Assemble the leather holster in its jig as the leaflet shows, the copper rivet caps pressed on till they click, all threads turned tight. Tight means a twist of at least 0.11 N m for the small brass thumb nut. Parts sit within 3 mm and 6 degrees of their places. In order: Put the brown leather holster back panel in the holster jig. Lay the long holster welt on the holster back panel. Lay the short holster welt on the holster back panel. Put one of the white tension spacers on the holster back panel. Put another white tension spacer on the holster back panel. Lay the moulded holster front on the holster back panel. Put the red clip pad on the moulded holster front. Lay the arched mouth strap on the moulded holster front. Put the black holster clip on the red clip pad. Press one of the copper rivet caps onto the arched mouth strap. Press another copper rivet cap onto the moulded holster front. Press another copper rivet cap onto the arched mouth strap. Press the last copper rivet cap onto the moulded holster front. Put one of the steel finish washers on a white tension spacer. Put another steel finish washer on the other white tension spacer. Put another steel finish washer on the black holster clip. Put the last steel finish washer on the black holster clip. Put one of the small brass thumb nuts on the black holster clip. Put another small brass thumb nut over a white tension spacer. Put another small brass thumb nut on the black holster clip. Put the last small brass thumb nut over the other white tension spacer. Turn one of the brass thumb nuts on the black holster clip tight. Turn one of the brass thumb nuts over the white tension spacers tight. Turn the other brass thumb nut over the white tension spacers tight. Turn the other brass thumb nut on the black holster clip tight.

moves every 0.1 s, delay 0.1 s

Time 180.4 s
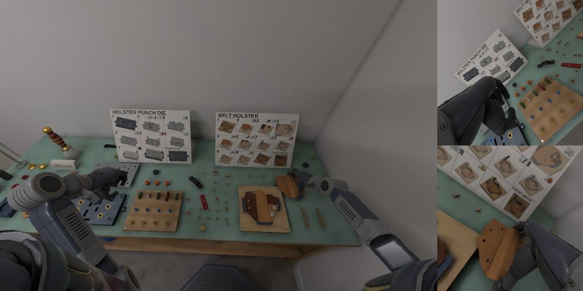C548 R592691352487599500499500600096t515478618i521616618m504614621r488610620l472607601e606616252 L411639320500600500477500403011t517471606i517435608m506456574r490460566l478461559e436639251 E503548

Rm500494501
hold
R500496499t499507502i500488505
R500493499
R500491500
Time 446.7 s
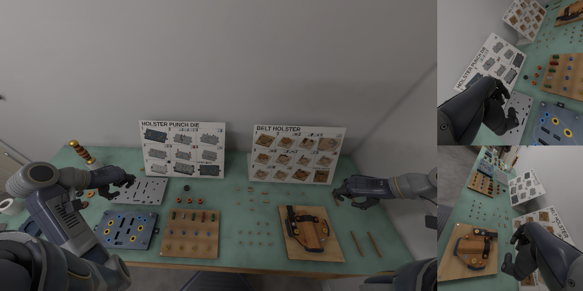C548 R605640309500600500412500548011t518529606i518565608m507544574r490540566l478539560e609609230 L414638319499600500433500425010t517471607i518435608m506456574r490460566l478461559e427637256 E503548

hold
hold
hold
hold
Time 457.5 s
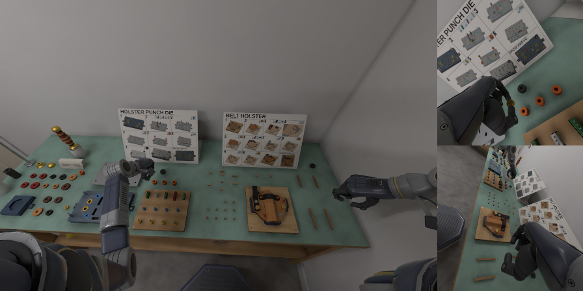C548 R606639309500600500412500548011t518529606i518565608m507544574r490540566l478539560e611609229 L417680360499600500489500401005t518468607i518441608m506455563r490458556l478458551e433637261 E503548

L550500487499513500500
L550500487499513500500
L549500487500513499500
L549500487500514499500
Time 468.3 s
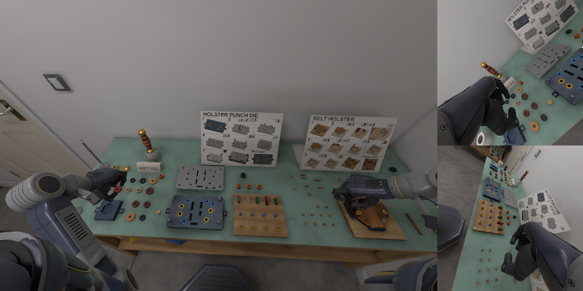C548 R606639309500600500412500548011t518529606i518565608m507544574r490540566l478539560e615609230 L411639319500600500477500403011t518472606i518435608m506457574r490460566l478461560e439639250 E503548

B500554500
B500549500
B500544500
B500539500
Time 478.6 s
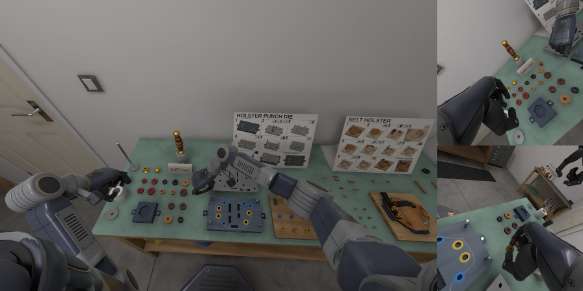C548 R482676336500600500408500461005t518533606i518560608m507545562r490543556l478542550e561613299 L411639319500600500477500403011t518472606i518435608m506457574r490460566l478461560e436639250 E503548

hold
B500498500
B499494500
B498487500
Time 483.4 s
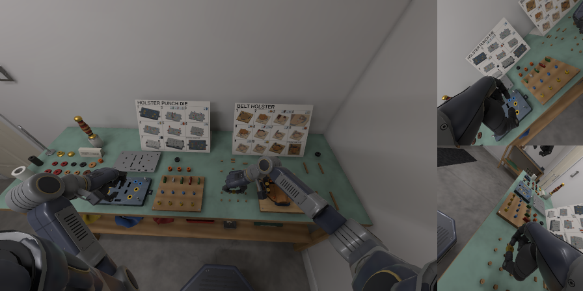C548 R518678336499600500401499511005t518533606i518560608m507545562r490543556l478542550e587624273 L411639319500600500477500403011t518472606i518435608m506457574r490460566l478461560e436639250 E503548

R550502499499520500500e508507465
R550502499499520500500e505506468
R550502499500520499500e502505471
R550501500500520499500
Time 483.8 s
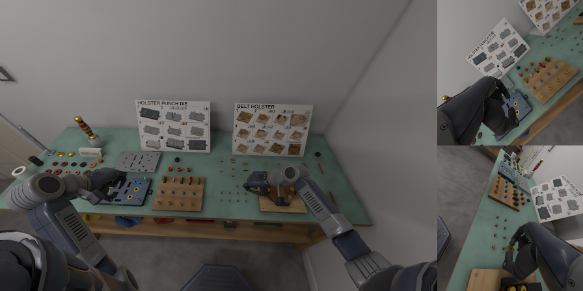C548 R541678337499600500409499542005t518533606i518560608m507545562r490543556l478542550e591627256 L410639319500600500477500403011t518472606i518435608m506457574r490460566l478461560e436639250 E503548

R550501500500520500500
R550501499500520500500
R550501500500520499500
R548502500500519499500e501500488
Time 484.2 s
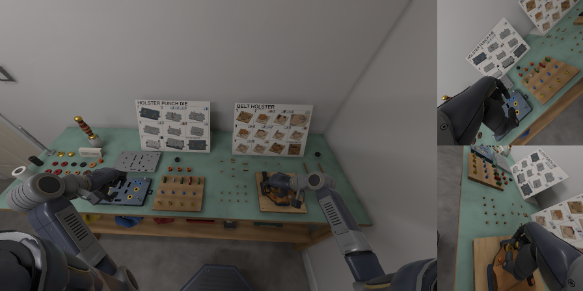C548 R563679337499600500427499568005t518533606i518560608m507545562r490543556l478542550e590630245 L411639319500600500477500403011t518472606i518435608m506457574r490460566l478461560e436639250 E503548

R542505499500517500500e502499491
R533510499500514500500
R519515500500508499500
R507516499
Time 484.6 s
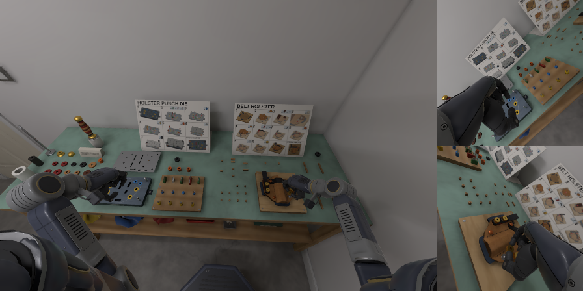C548 R581682338499600500447499585005t518533606i518560608m507545562r490543556l478542550e589630240 L410639319500600500477500403011t518472606i518435608m506457574r490460566l478461560e436639250 E503548

R501510499
R500503499500500500500
hold
hold
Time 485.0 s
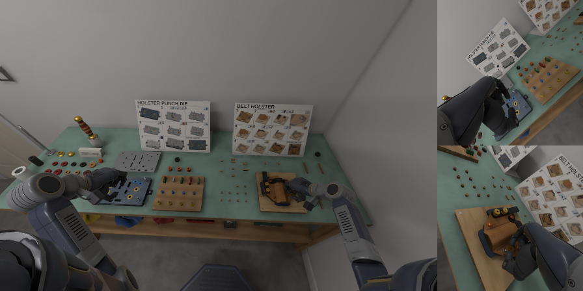C548 R584687337500600500449500586005t518533606i518560608m507545562r490543556l478542550e588630241 L411639319500600500477500403011t518472606i518435608m506457574r490460566l478461560e436639250 E503548

hold
hold
Rt501504499i502492496
R498499500
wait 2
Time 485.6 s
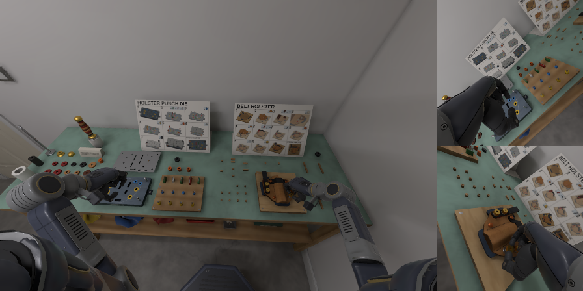C548 R583687338500600500449500586005t518532607i519559608m507545562r490543556l478542550e588630241 L410639319500600500477500403011t518472606i518435608m506457574r490460566l478461560e436639250 E503548

hold
R499500499
R499501499
R499502499
R499502499
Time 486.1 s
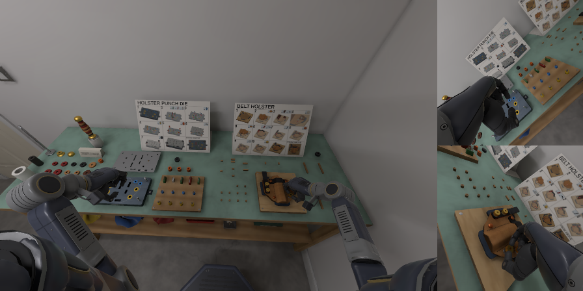C548 R583687338500600500449500586005t519532607i519559608m507545562r490543556l478542550e588631241 L410639319500600500477500403011t518472606i518435608m506457574r490460566l478461560e436639250 E503548

R500503499
R500503499
R500503499
R500504499500501500500
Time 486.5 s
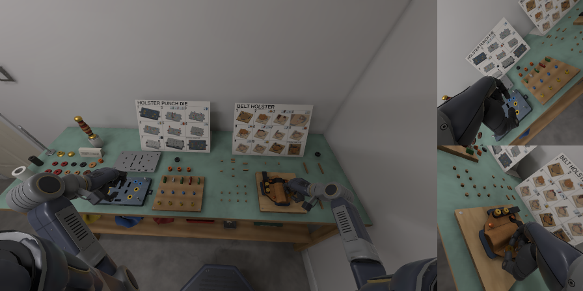C548 R583688338500600500449500586005t519532607i519559608m507545562r490543556l478542550e588631241 L411639319500600500477500403011t518472606i518435608m506457574r490460566l478461560e436639250 E503548

R500504499500507500500
R500504498500514500500
R500504498500517500500
R500503498499517500500
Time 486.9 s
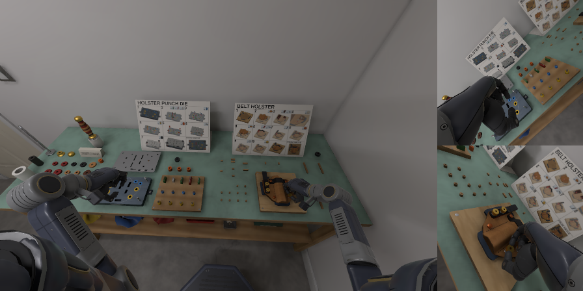C548 R583689338500600501458499591005t519532607i519559608m507545562r490543556l478542550e584633239 L411639319500600500477500403011t518472606i518435608m506457574r490460566l478461560e436639250 E503548

R501502499499517500500
R501501499500517500500
R501501498500517499500e476507496
R501501498500516499500
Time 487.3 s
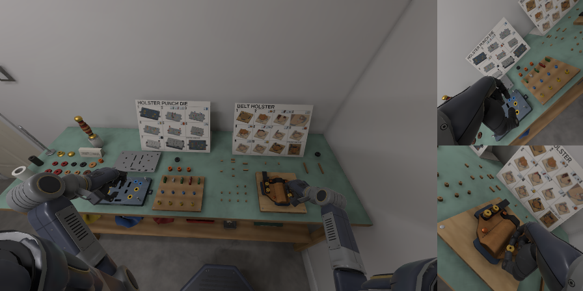C548 R583689338499600500483500599004t519532606i519559608m507545562r490543556l478542550e574636237 L411639319500600500477500403011t518472606i518435608m506457574r490460566l478461560e436639250 E503548

R501501499500510500500
R501501499500504500500
hold
hold
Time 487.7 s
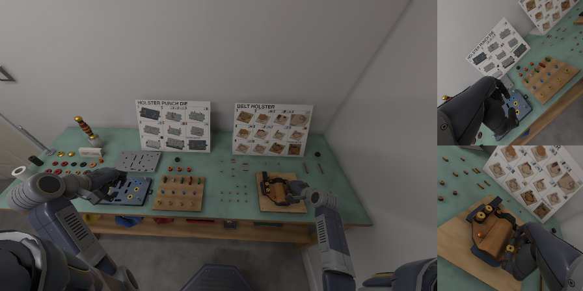C548 R583689338500600500498500600005t519532607i519559608m507545562r490543556l478542550e568638236 L411639319500600500477500403011t518472606i518435608m506457574r490460566l478461560e436639250 E503548

R499500499500498502500
R498499500499496504500
R499499500498493507500t500505497i500494497
R500499499498490510500
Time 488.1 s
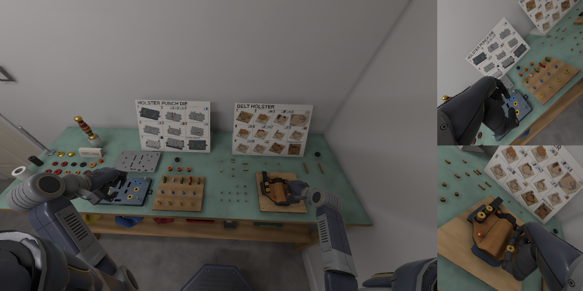C548 R583689338497600499496500600005t519532607i519559608m507545562r490543556l478542550e570637237 L411639319500600500477500403011t518472606i518435608m506457574r490460566l478461560e436639250 E503548

R501500499498488512500
R502500500497488513500
R502499500496488512500
R501499500496488512500
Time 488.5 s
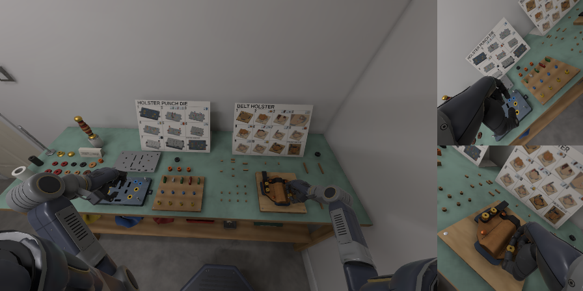C548 R582689338481598493478503598004t519532607i518559608m507545562r490543556l478542550e584633241 L410639319500600500477500403011t518472606i518435608m506457574r490460566l478461560e436639250 E503548

R500499499496488511500
R500499499496490510500
R500500500497495506500
hold
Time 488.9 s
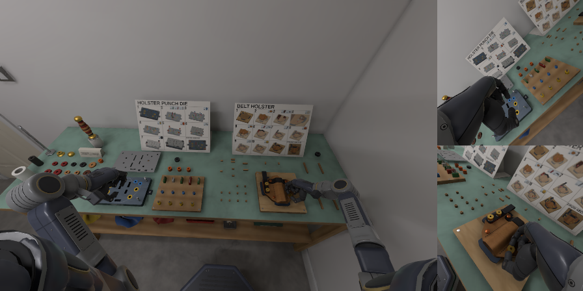C548 R582689337467593482461504592005t519532607i518559608m507545562r490543556l478542550e593627250 L410639319500600500477500403011t518472606i518435608m506457574r490460566l478461560e436639250 E503548

R499501498500500500500
hold
hold
hold
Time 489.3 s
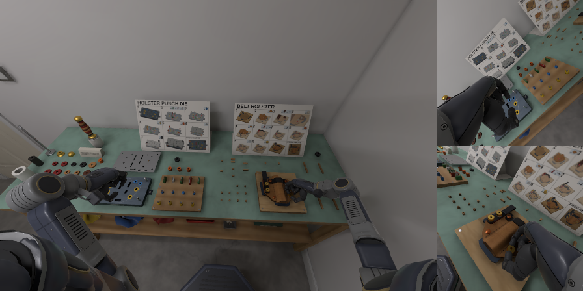C548 R582689338466592481460504592004t519532606i518559608m507545562r490543556l478542550e594627251 L410639319500600500477500403011t518472606i518435608m506457574r490460566l478461560e436639250 E503548

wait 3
R499500499
R499499498t500504498i501495498
Rt500501499i500498499
Rt500499500i500501500
Rt500497501i500502500
Rt500496500i500503500
Rt500495501i500504500
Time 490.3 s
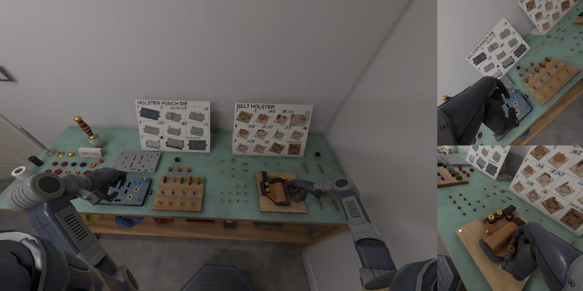C548 R582689337466592481460504592007t519531607i518561608m507545562r490543556l478542550e593627251 L410639319500600500477500403011t518472606i518435608m506457574r490460566l478461560e436639250 E503548

Rt499496500i499506500m500499505r500498505l500499504
Rm500499506l500499503
Rt499500499m500500507r500498509l501498505
Rm500500506r500499508l500499502
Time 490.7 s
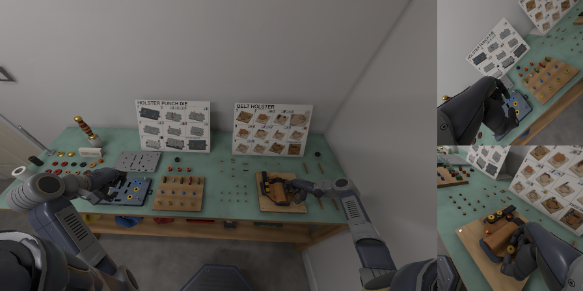C548 R582689337466592481460504592014t518526607i517567608m507544567r490541559l478541553e594627251 L410639319500600500477500403011t518472606i518435608m506457574r490460566l478461560e436639250 E503548

Rm500500505r500500508l501498503
Rr500501507l501499503
hold
Rm499500501
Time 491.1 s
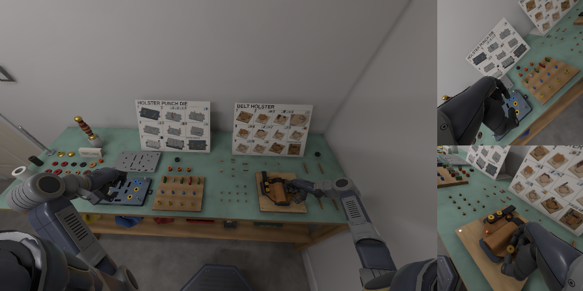C548 R582689337466592482460504592014t518526606i517568608m507544573r490540568l479539557e594627251 L410639319500600500477500403011t518472606i518435608m506457574r490460566l478461560e436639250 E503548

R499501499500499499500r500500503l500500501
R499501499503497494500m500500501
R498500499507495488500
R498499499509494485500e495504486
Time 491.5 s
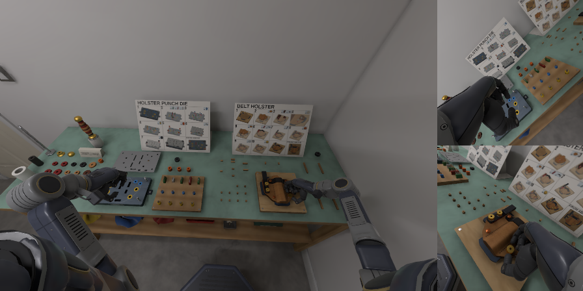C548 R582689337470594483459503591014t517526606i517568608m506544574r490540571l479539559e593627250 L410639319500600500477500403011t518472606i518435608m506457574r490460566l478461560e436639250 E503548

R499498499509494485500r500500495
R500498499509495486500i500500499
R499498499509495487500r500500498
R499498499506496492500r500500498
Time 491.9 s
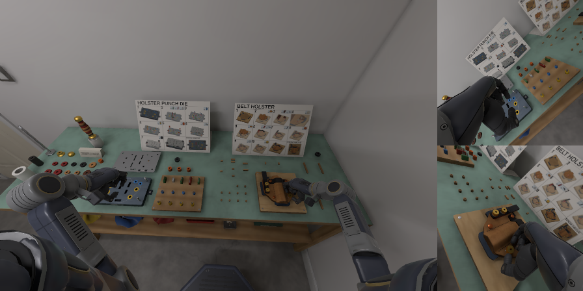C548 R583689338493600495451501587014t517526606i517568608m506544574r490540568l479539559e590630244 L410639319500600500477500403011t518472606i518435608m506457574r490460566l478461560e436639250 E503548

R500499499
R500500499
hold
hold
hold
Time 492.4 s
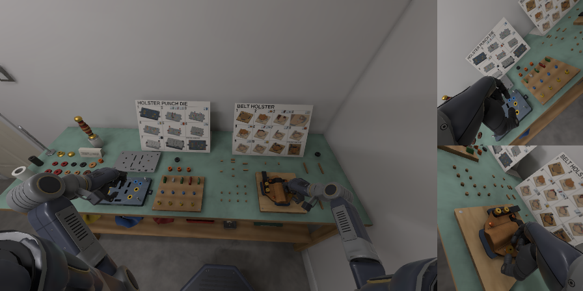C548 R583689338500600500448500586014t517526606i517568607m506544574r490540566l479539559e588631241 L410639319500600500477500403011t518472606i518435608m506457574r490460566l478461560e436639250 E503548

hold
R500500499
R500500498
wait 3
Rt500505500i500496500
R500500500
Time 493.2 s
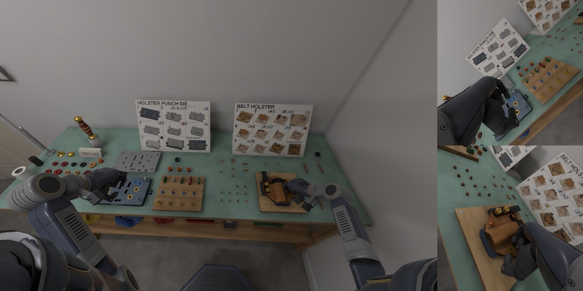C548 R583689338500600500449500586014t517527606i517568607m506544574r490540566l479539559e587631241 L410639319500600500477500403011t518472606i518435608m506457574r490460566l478461560e436639250 E503548

Ri501495500
Ri501495500
Rt500496500i501495500
Ri500495500
